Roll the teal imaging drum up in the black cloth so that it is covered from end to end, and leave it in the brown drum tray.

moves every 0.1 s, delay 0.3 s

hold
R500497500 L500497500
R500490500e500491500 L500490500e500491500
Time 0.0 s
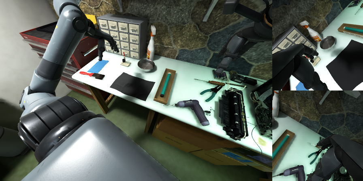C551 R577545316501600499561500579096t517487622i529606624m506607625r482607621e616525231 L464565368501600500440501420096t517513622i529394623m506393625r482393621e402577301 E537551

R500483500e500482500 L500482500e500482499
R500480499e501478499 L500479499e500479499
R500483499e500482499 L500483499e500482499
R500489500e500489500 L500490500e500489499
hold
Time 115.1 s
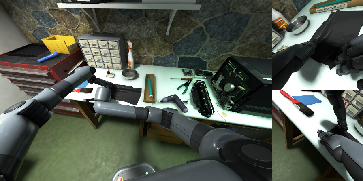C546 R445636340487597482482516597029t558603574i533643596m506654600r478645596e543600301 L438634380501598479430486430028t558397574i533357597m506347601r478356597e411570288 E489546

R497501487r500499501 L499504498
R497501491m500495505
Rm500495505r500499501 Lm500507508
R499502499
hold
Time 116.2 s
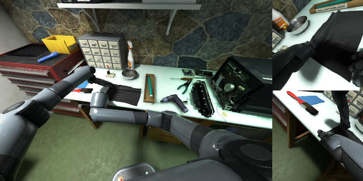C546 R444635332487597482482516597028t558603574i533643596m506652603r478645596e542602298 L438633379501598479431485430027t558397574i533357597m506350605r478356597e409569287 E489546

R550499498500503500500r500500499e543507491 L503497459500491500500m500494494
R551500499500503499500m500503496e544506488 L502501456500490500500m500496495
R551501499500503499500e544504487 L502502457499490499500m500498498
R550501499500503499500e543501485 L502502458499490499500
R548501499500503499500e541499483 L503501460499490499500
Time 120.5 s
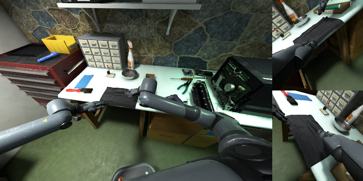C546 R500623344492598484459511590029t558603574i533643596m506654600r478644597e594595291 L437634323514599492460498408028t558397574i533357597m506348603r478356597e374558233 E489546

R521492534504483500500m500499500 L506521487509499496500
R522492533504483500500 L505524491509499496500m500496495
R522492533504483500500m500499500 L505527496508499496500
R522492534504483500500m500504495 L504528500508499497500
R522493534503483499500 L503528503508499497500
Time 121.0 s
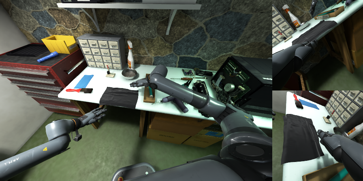C546 R512619363496599489431505573027t558603574i533643596m506649606r478644597e600585294 L440643314521597509463516408026t558397574i533357597m506353608r478356597e375565220 E489546

R522493534503483499500 L503527504507499497500m500501500
R521493533504483500500 L503526504506499497500m500497496
R521493533504483500500 L503524504506499498500
R521496532504484500500 L503521503506499498500
R519500529504485500500 L502517503505499498500
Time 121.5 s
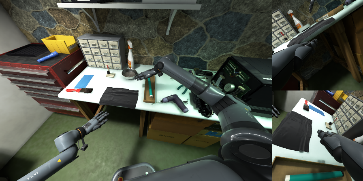C546 R525615382499600494412502547027t558603574i533643596m506649606r478644597e597578301 L442658316526594523467531411026t558397574i533357597m506352608r478356597e383586210 E489546

R512509518503491499500 L501513503503500499500
R505515507501497499500 L501509502502500499500
R502512501 L501505500
hold
R500500500501500500500
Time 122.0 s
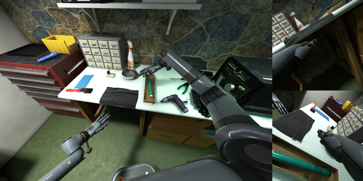C546 R533616395500600499403500524027t558603574i533643596m506649606r478644597e587573309 L443668318529591531469539413027t558397574i533357597m506351606r478356597e392598206 E489546

hold
hold
Rt511493504i500495505m500499500r500499501
Rt523468520i498484516m500457520r502480515
Rt513438538i497476520m500412506r507428519
Rt479415545i496470521m500405469r508403485
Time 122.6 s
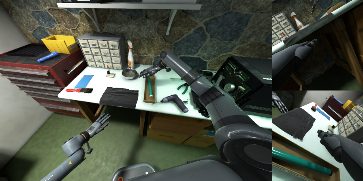C546 R534617396500600500403500524027t558603574i533643596m506649606r478644597e586574309 L443669318530590531470540414027t558397574i533357597m506350606r478356597e394599206 E489546

Rt445417531i497477513m500442449r506424456
Rt450443512m500481463r502468456 Lm500501500
Rt466470498r500494479 Lm500497496
Rt485487497m500499496r500499493 Lm500496495
Rt492501500i500497501r500500495
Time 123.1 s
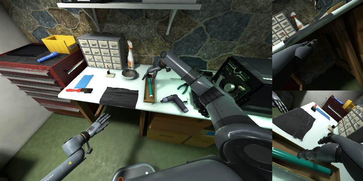C546 R534617396500600500403500524045t553518624i530611621m506547589r487545591e586574309 L443669318530590531470540414027t558397574i533357597m506350606r478356597e394599206 E489546

R500502499t496509501i499492502
R500503499t498516501i499489501
R500503499i499488500
R500503500t500510500i499490500
R500503499t500510500i499489500
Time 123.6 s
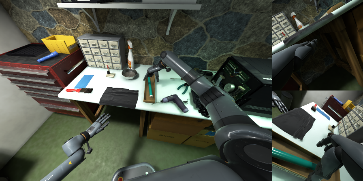C546 R534618396500600500403500524064t517493624i529602625m506544575r487540568e586575309 L443669318530590531470540414027t558397574i533357597m506351606r478356597e394599206 E489546

R500503499t500514500i499488500
R500503499t500512500i499489500
R500503499t500509500i499489500
R500503500t500507500i499490500
R500503500t500501500i499494500
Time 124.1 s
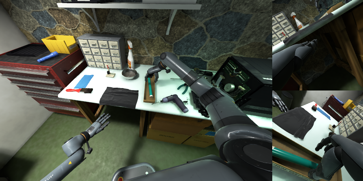C546 R534620395500600500403500524034t517512624i527583625m506544575r487540567e587575309 L443669318530590531470540414027t558397574i533357597m506350606r478356597e394599206 E489546

R500503499t500502500i500496500 Lm500501500
R501503499t500502499i500496499 Lm500497496
R501503499t500507498i499492498m500500498r500500498 Lm500496495
R500503499t500501500i500501500m500501500r500500499
R500503500i500503501m500500501
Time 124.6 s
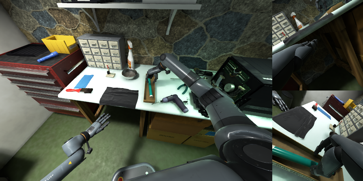C546 R534621395500600500403500524019t517522624i526570625m506544575r487540567e586576308 L443669318530590531470540414027t558397574i533357597m506351606r478356597e394599206 E489546

R500503500m500500501r500500501
R500503499
R500503499
R500503499
R500504499
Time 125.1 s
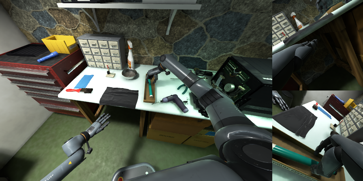C546 R534623395500600500403500524016t517524624i525569625m506544575r487540566e586577308 L443669318530590531470540414027t558397574i533357597m506350606r478356597e394599206 E489546

R500505500
R500507500 Lm500501500
R500509500 Lm500497496
R500510500 Lm500496495
R500509500
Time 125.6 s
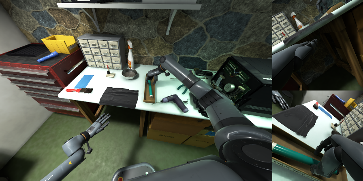C546 R534625394500600500403500524017t517523624i526569625m506544575r487540567e586578308 L443669318530590531470540414027t558397574i533357597m506350606r478356597e393599206 E489546

R500507500
R500506500
R500505499
R500504499
R501503500
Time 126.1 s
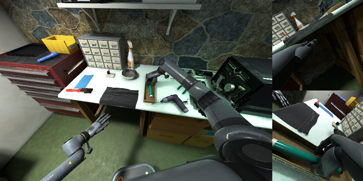C546 R534630394500600500403500524017t517524624i526569625m506544575r487540567e585579307 L443669318530590531470540414027t558397574i533357597m506351606r478356597e393599206 E489546

hold
hold
Rt500499500
hold
hold
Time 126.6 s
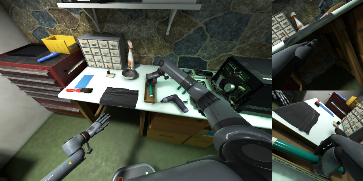C546 R534632394500600500403500524016t517524624i526569625m506544575r487540567e585580307 L443669318530590531470540414027t558397574i533357597m506350606r478356597e394599206 E489546

Lm500501500
Lm500497496
Rt500505500i500494500 Lm500496495
R500499500
R500498500t500505500i499494500
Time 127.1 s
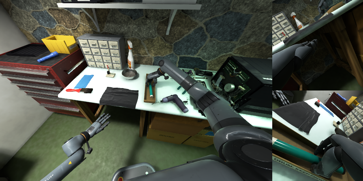C546 R534632394500600500403500524016t517524624i526569625m506544575r487540567e585580307 L443669318530590531470540414026t558397574i533357597m506351607r478356597e394599206 E489546

Rt500501500i500496499
Rt501507498i499491497m500500498r500500499
Rt502513496i499486495m500500497r500500497
Rt502517495i499485495m500500497
Ri499485495m500500497r500500497
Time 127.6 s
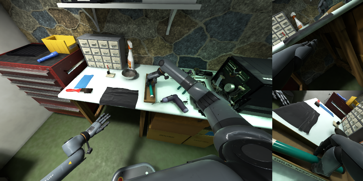C546 R534631394500600500403500524011t517527624i525565626m506544575r487540567e585580307 L443669318530590531470540414027t558397574i533357597m506350606r478356597e393599206 E489546

R500495500m500500497r500500497
R500484500m500500497r500500497
R500473500m500500497r500500497
R499465499 Lm500501500
R495467497500504500500t504515496m500500497r500501497e509487502 Lm500497496
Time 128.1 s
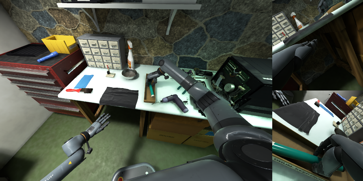C546 R534631394500600500403500524009t515528623i525563625m506544570r487540563e585580307 L443669318530590531470540414027t558397574i533357597m506350606r478356597e393599206 E489546

R486478494499511500500 Lm500496495
R479490491499516500500m500500497r500501498
R477497490500518500500
R477500490500519500500
R476501490500519500500m500501499r500501499
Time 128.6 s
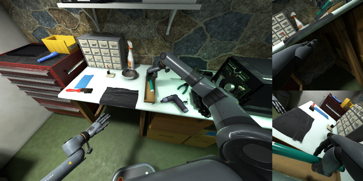C546 R531616393500600500405500532009t515528623i525563625m506544566r487541558e590575307 L443669318530590531470540414026t558397574i533357597m506351607r478356597e393599206 E489546

R475500490500519500500
R476501490500519501500
R476501490500519501500
R476501490500519500500
R476501490500519500500
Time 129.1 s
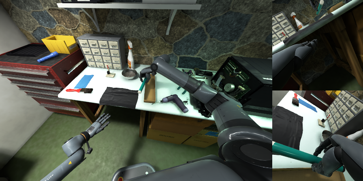C546 R518615388501600500422501563009t516528623i525563625m506545564r487542557e592579304 L443669318530590531470540414027t558397574i533357597m506350606r478356597e393599206 E489546

R476501490499519500500 Lm500501500
R476501490499519500500 Lm500497496
R476500490500519500500 Lm500496495
R477500490500519500500
R477501491500519500500t505516496r500501500
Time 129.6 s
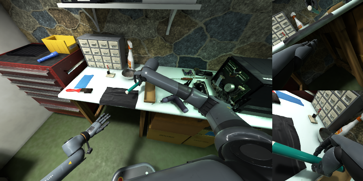C546 R505616382500600500449500586009t516528623i525563625m506545564r486542557e586584305 L443669318530590531470540414026t558397574i533357597m506351607r478356597e393599206 E489546

R476502491500519500500
R476501490500519500500
R476500490500519500500
R476501489499519500500
R476501490499519500500
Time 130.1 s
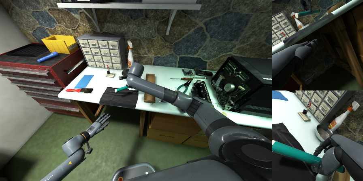C546 R491617377500600500483500599009t516528623i525563625m506545564r486543557e573589307 L443669318529590531470540414027t558397574i533357597m506350606r478356597e393599206 E489546

R476501490500519499500
R477503490500518499500
R478508491500517500500
R483514493500514500500e475499497 Lm500501500
R491519496500507500500 Lm500497496
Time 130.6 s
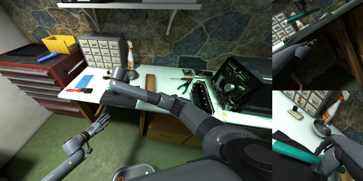C546 R478617372500600500520500598009t517528623i525563625m506545564r486543557e554590309 L443669318529590531470540414027t558397574i533357597m506350606r478356597e394599206 E489546

R498518498 Lm500496495
R501510500
R500502500
hold
hold
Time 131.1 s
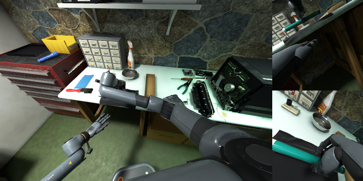C546 R471625369500600500539500592009t517528623i525563625m506545564r486543557e543591307 L443669318530590531470540414026t558397574i533357597m506351607r478356597e394599206 E489546

R500506500500502500500
R501512500500503500500
R500513500500503500500
R500511500500503500500
R500509500
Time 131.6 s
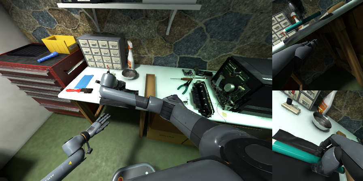C546 R471626369500600500540500592009t517528623i525563625m506545564r486543557e543592307 L443669318530590531470540414027t558397574i533357597m506350606r478356597e394599206 E489546

R500507500
R500504499 Lm500501500
Lm500497496
Lm500496495
hold
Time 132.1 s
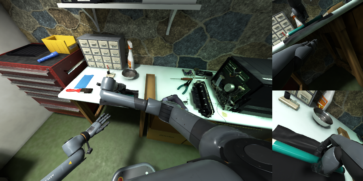C546 R471632369500600500543500590009t517528623i525563625m506545564r486543557e542594305 L443669318530590531470540414027t558397574i533357597m506350606r478356597e394599206 E489546

hold
hold
R501501500
hold
R500502500
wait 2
Rt502512497i499488496 Lm500501500
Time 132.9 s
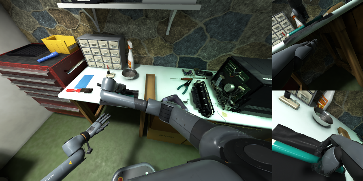C546 R471633369500600500543500590009t517528623i525563625m506545564r486543557e542594305 L443669318530590531470540414027t558397574i533357597m506350606r478356597e394599206 E489546

Rt501504499i500496499 Lm500497496
Rt500499500i500501500 Lm500496495
Rt500499500i500501500
Rt500498500i500502500
Rt500498500i500502500
Rt500497500i500503500
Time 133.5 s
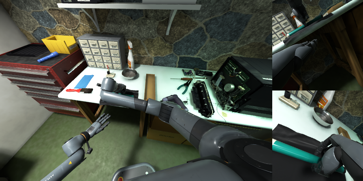C546 R471633369500600500543500590012t516527623i525565625m506545564r486543557e542594305 L443669318530590531470540414026t558397574i533357597m506351606r478356597e394599206 E489546

hold
Rt500499500i500502500m500499505r500498504
Rm500500506r500497506
Rm500500506r500498507
R500502500m500500506r500499506
R500504500m500499505
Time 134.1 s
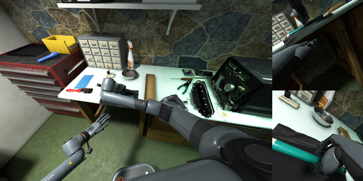C546 R471633369500600500543500590016t516524623i525568625m506545565r486543557e542594305 L443669318530590531470540414027t558397574i533357597m506350606r478356597e394599206 E489546

R500504500
R500504500m500500502r500500501 Lm500501500
Lm500497496
L500500501m500496495
hold
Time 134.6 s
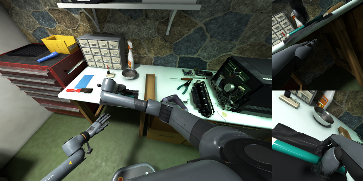C546 R471634369500600500543500590016t516524623i525569625m506544574r487540566e542594305 L443669318530590531470540414027t558397574i533357597m506350606r478356597e394599206 E489546

hold
R500504498
R499503494i500501500
R498503490
R498503487
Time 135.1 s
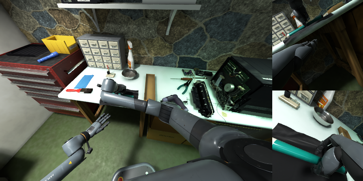C546 R471634369500600501543499590016t516524623i525568625m506544575r487540566e542594305 L443669318530590531470540414027t558397574i533357597m506351606r478356597e393599206 E489546

R498503485i500499500
R498503486
R498503486i500498500
R498503487
R498503488 Lm500501500
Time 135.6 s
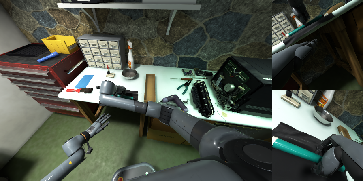C546 R470634364500600501543499590017t516524623i526570625m506544575r487540566e542596304 L443669318530590531470540414027t558397574i533357597m506350606r478356597e394599206 E489546

R499503492 Lm500497496
Lm500496495
hold
Ri500498500
R500499500500500500500t500497500i500502500
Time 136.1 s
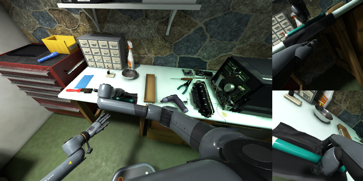C546 R469634358499600501543499590016t516524623i526569625m506544575r487540566e543598302 L443669318530590531470540414026t558397574i533357597m506352608r478356597e393599206 E489546

R500495501499500500500t500496500i500504500e501494505
R501489501t501496500e503489510
R502478499i500503500e504489510
R502471494501498500500e505493507
R503477482506494501500e514502501
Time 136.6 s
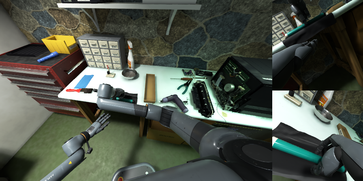C546 R469633358500600501543500590019t516522623i526570625m506544575r487540566e543597303 L443669318530590531470540414027t558397574i533357597m506350606r478356597e394599206 E489546

R505489470510490501500e524510495 Lm500501500
R507497464512488501500e527515490 Lm500497496
R507501462512488502500e527516487 Lm500496495
R507509462512489502500
R506519464511489501500
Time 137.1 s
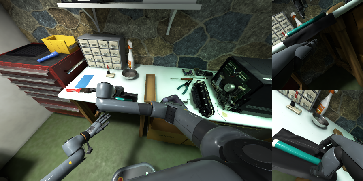C546 R470623351498600509535493593023t517520623i526573625m506544575r487540566e550596304 L444669318530590531470540414026t558397574i533357597m506351607r478356597e394599206 E489546

R506531469508491501500
R505540474505494501500e518509487
R505545477505495501500e514508488
R505545478505495501500e512508488
R505545478504495501500e509508488
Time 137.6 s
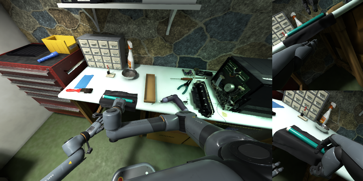C546 R474630332491596528516473595023t517520623i526573625m506544575r487540566e564604297 L443669318530590531470540414027t558397574i533357597m506350606r478356597e394599206 E489546

R504544478504495501500e506508488
R504543479504496501500e503509488
R504540480504496500500e501508488
R504531484503496500500e500506491
R503522489502497501500 Lm500501500
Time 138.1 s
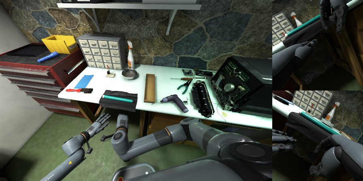C546 R476655320486592536507465593023t517520623i526573625m506544575r487540566e569608291 L443669318530590531470540414027t558397574i533357597m506350606r478356597e393599206 E489546

R501512495 Lm500497496
R500503499500500500500 Lm500496495
hold
hold
hold
